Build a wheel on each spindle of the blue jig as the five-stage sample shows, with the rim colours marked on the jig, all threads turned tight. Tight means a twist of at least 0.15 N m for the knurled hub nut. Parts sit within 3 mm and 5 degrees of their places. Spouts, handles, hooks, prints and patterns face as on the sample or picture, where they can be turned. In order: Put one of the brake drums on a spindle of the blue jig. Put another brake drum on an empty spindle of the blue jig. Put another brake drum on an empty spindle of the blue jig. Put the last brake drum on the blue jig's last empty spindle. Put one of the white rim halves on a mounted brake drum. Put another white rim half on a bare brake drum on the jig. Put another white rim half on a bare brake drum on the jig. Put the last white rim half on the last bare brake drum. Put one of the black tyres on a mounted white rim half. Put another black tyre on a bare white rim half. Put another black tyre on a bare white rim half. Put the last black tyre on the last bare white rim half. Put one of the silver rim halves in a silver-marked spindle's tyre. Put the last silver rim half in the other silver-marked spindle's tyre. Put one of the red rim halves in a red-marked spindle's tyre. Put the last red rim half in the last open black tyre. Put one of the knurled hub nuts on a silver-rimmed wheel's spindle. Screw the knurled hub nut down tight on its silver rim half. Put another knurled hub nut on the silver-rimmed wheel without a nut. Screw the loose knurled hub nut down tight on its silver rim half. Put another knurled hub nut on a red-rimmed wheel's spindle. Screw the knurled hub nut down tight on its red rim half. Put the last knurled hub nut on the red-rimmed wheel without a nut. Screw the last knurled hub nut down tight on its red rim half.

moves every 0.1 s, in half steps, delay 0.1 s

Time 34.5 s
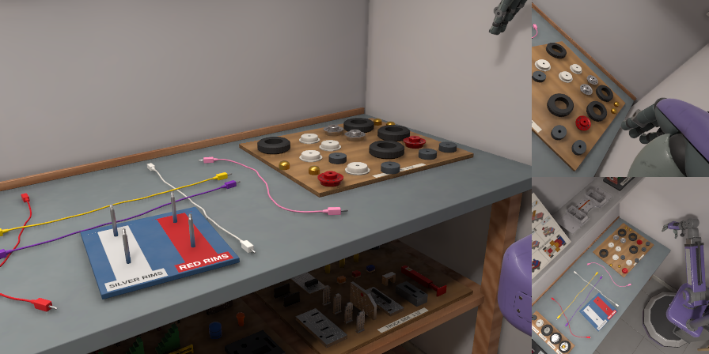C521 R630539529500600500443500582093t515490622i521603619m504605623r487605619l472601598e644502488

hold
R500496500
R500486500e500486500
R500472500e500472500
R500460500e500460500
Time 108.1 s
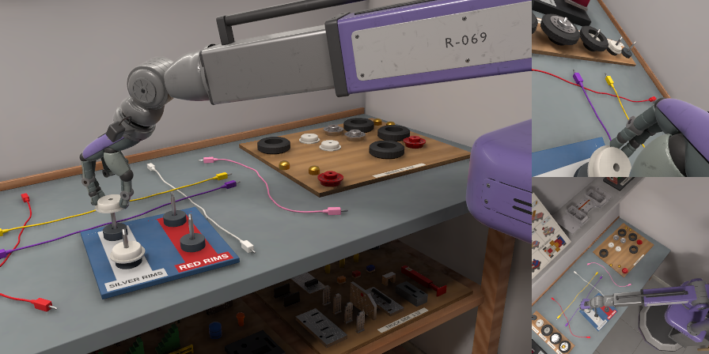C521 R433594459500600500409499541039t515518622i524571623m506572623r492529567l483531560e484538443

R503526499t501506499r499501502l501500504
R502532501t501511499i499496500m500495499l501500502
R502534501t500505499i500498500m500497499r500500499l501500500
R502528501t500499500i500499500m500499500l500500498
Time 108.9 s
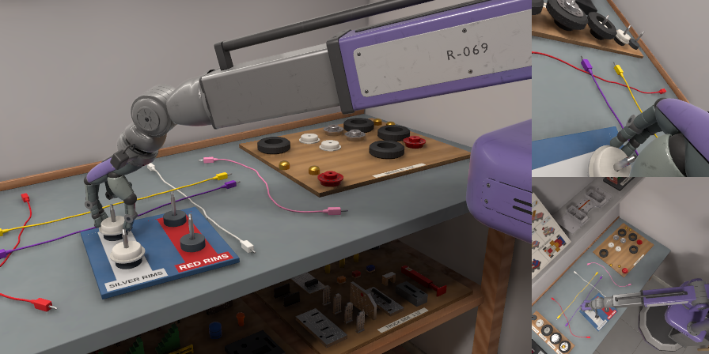C521 R433604459499600500409499541041t515516622i524572623m506573623r492530569l482531561e484547443

Rt500495500i500505500m500506500
Rt500494500i500509500m500512499r500501503l500500504
Rt500496500m500509500r500500505l500500505
Rt500499500i500505500m500504500r500500505l501500505
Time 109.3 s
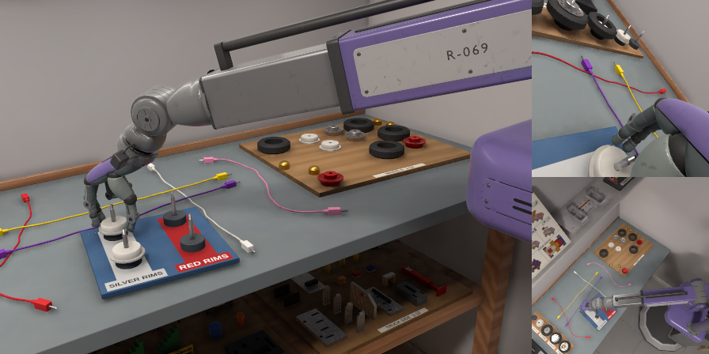C521 R433604459500600500409499541055t515511622i524579623m506582623r492530571l482530563e484548443

Rt500501500r500500504l501500504
R502488501m500499500r499501503l500501502
R502470501t500501500r499501502l500501502
R509448508498500499500r500501502l500501502
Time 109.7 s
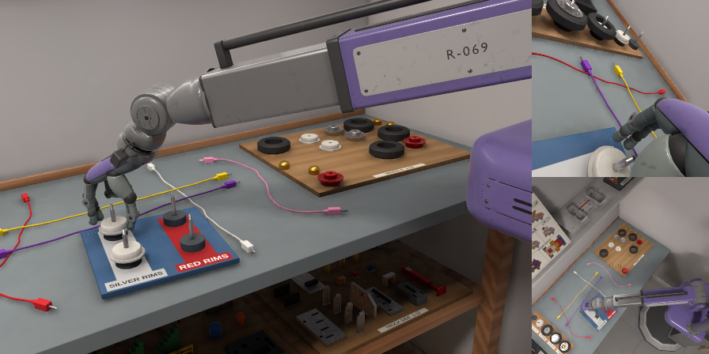C521 R433602459500600500409499541056t515511622i524582623m506584623r491531577l482531567e484547443

R521432520498502499500l500501502
R540436538500506500500l500501502
R559460560500508500500l500501502
R573482576500510500500
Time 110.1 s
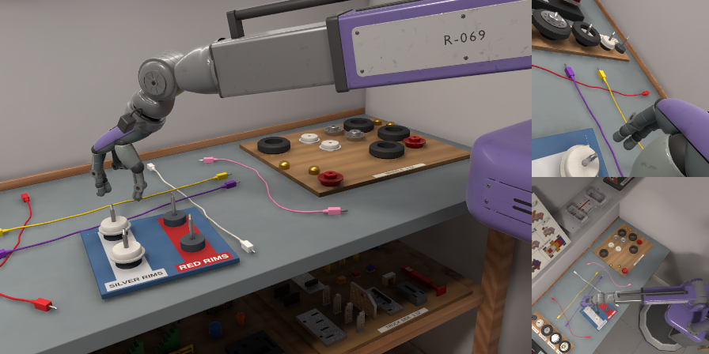C521 R437591463500600500410500543056t515512622i524582623m506583623r492531578l482532569e487537447

R576496579500512500500
R577502580501512498500
R578504579501512498500
R578502579500512500500
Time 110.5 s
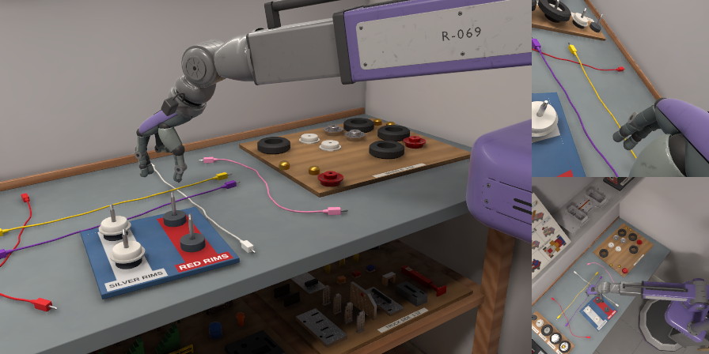C521 R454590481500600500414500551056t515512622i524582623m506583623r492531579l482532570e501535458

R577502580500512500500
R577502580501510498500
R577502580503510499500
R577502580502512501500
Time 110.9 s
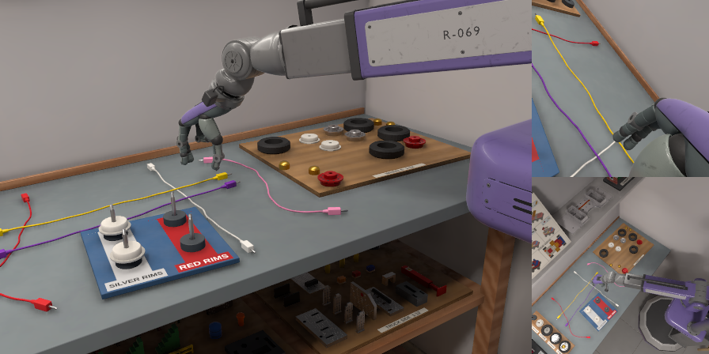C521 R468590496500600499418500557056t515512622i524582623m506583623r492531579l482532570e514536470

R576502579500512500500
R576502579501512498500
R578502579501512498500
R580502580501512498500
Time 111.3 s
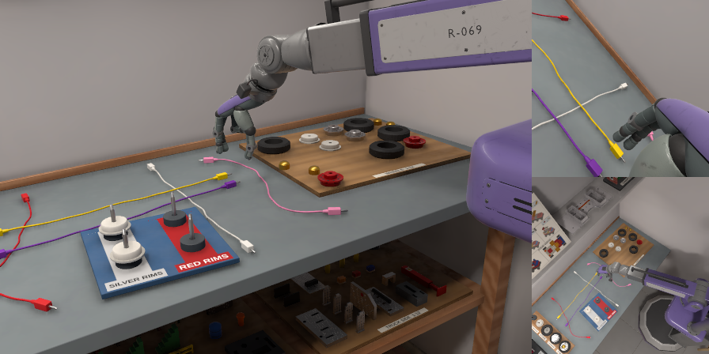C521 R486591515500600500423500564056t515512622i524582623m506583623r492531579l482532570e526537481

R579502581500512500500
R577502580500512500500
R576502579501512498500
R577502578503512499500
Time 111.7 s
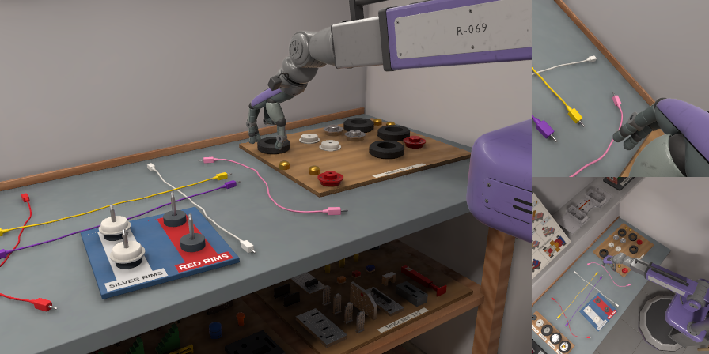C521 R502592531500600499429500570056t515512622i524582623m506583623r492531579l482532570e538537494

R577502580503512499500
R577502578500512500500
R577502580500512500500
R577502578501510498500
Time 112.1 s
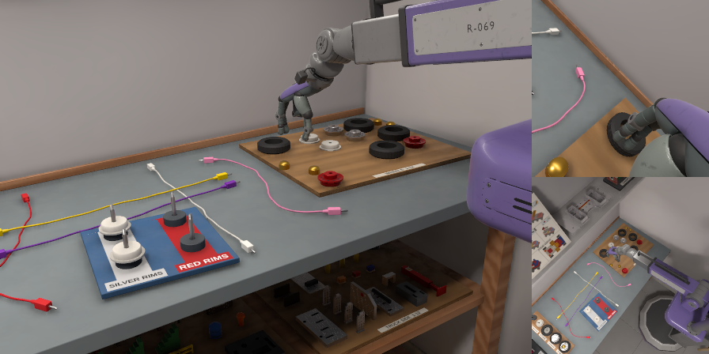C521 R518593548499600499435500576056t515512622i524582623m506583623r492531579l482532570e550538507

R577506578501510498500
R573512576501512498500
R568518570501512498500
R552524553502508501500
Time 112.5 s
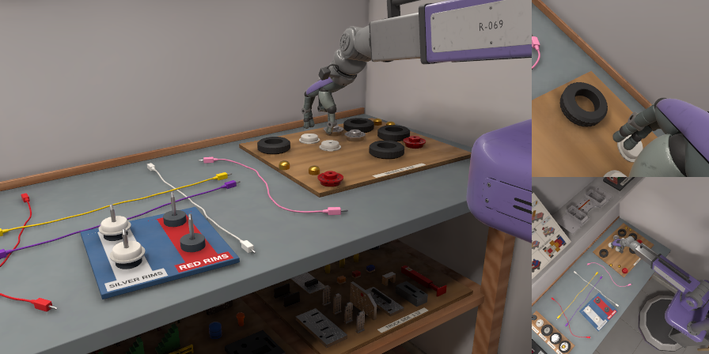C521 R534595564500600499441501581056t515512622i524582623m506583623r492531579l482532570e561540520

R532528532502504501500
R515522514
R505508503501502498500
hold
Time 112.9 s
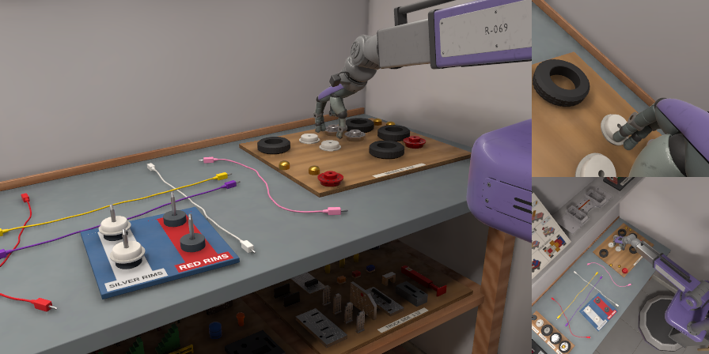C521 R539600571500600500444500583056t515512622i524582623m506583623r492531579l482532570e567545527

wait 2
R503498499
R503500499
R501508498
R502516497
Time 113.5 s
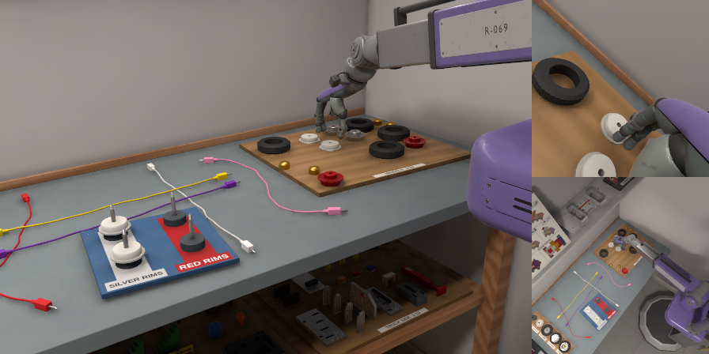C521 R540600571500600500444500583056t515512622i524582623m506583623r492531579l482532570e566545527

R502524497
R501528498t500502500i500499500m500498500
R500524500t500505500i500496500m500494500
R501516498t500509500i500492500
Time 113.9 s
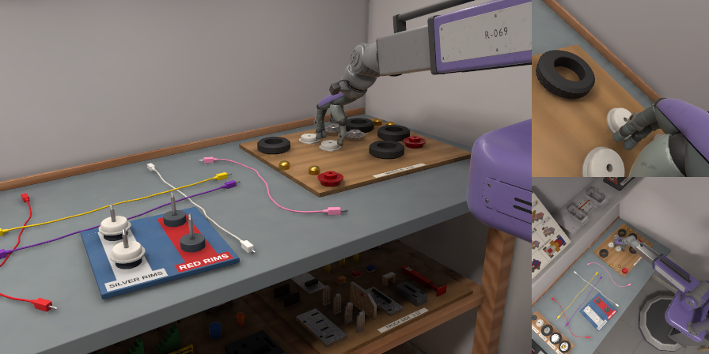C521 R540605570500600500444500583055t515512622i524582623m506583623r492531579l482532570e566549526

R503508499t500509500i500496500m500494500
Rt500502500i500496500m500494500
Rt500494500i500499500m500498500
R501498498t501511497i499490499m500492498r500499497l500500499
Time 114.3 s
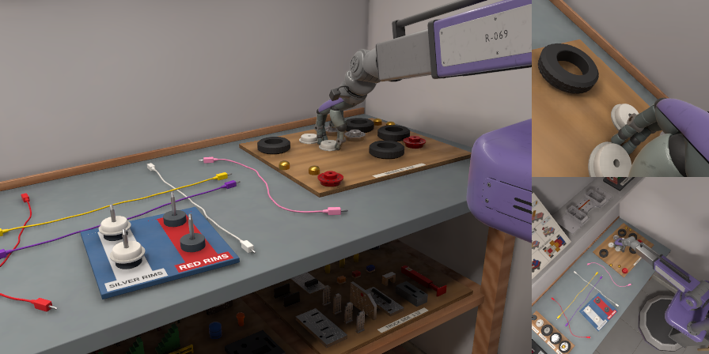C521 R540608570500600500444500583041t515520622i524576623m506576623r492531579l482532570e566551527

Rt503532489i498480496m499482494r500499496l501499497
Rt505543481i497475494m499477491r500499496l502499496
Rt504537485i498478495m499480493r500499496l502499496
Rt504533488i498480496m500481494r500499496l502499496
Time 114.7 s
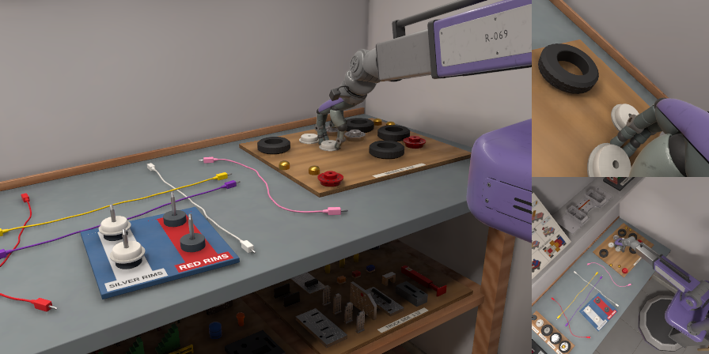C521 R540608570500600500444500583036t515521621i524572623m506572623r492531576l483531567e566551526

Rt503526492i498483497m500485495r500499496l501499496
R499500497t502518495i498487498m500489497r500499496l501499496
Rt501513497i499490499m500492498r500499496l501500497
Rt501509498i499492499m500494498r500499496l500500497
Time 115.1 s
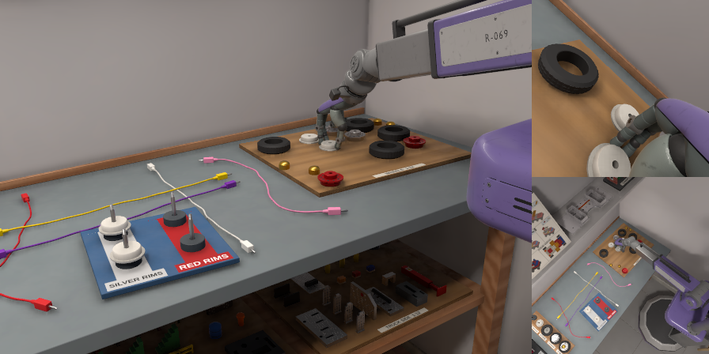C521 R540608570500600500444500583037t515520622i524572623m506572623r492529571l484530562e566551526

Rt501507499i499494499m500496499r500499496
Rt501505499i499495499m500497499r500500496l500501499
R501488498t501504500i500497500m500499500r500501498l500501502
R499470497r499501501l500501504
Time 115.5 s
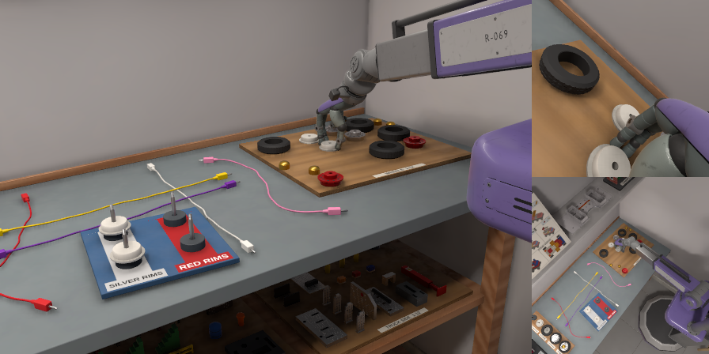C521 R539608570500600500444500583039t515518622i524572623m506571623r492528567l483530558e566551526

R492448486t500507499m500498500
R476430466t500506499i499497499
R459432444500498500500t500504499m500498499r500501500l501500503
R446454424t500503499m500499499r500500501
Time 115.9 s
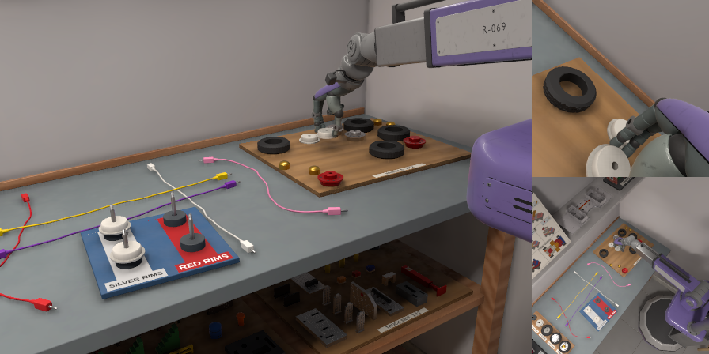C521 R536596565500600500444500583039t515518622i524572623m506572623r492529569l483531561e564543523

R439474411t500504499r500500501l500501503
R435486406t501510498i500495499m500497499
R435492404499498502500t502516497i499492499m500494499r500500497l501500500
R438494403t502523494i499489498m500490497r500499496l501500498
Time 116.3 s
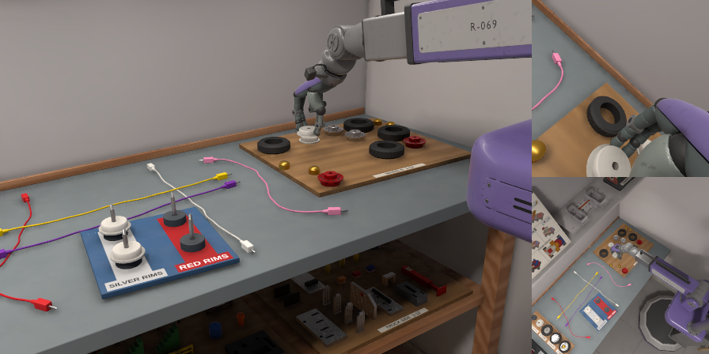C521 R523592547500600500444500583039t515518622i524572623m506572622r492530572l483531564e555537507

R440494402i498488498r500499496l501500496
R440494402500498500500t502520495r500499496
R442494403t502517496i499489498r500499496l501500497
R442494403t501516497i499490499m500492498r500500496
